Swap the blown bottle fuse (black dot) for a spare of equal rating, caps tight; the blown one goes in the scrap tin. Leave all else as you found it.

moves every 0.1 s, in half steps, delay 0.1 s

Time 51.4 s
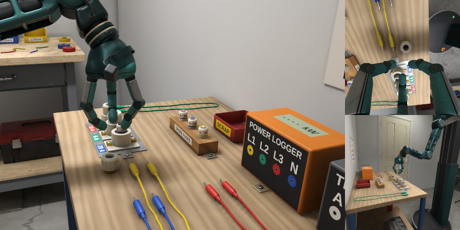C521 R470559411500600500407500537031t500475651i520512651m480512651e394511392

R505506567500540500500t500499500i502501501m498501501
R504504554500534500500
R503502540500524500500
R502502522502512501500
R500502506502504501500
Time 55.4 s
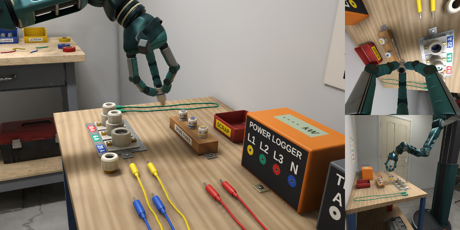C521 R494548435528595512411520542016t500482652i513508652m487508652e405504402

R594504534495468481500i488492494m512492494
R592506533493468484500
R583508530492470488500
R563506521493478491500
R542502515496484494500
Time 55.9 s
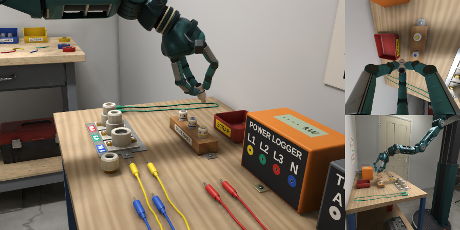C521 R516550443537592516407534516016t500482652i513508652m487508652e419494407

R521502506
hold
R500500500500500500500i488492493m512492493
hold
B501500500
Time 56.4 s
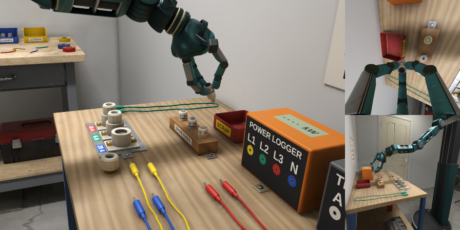C521 R520550445537591517407536511016t500482652i513508652m487508652e425488409

B509500500
Ri488492493m512492493 B525500500
Ri488492493m512492493 B540500500
Ri488492493m512492493 B549500500
Ri488492493m512492493 B549500500
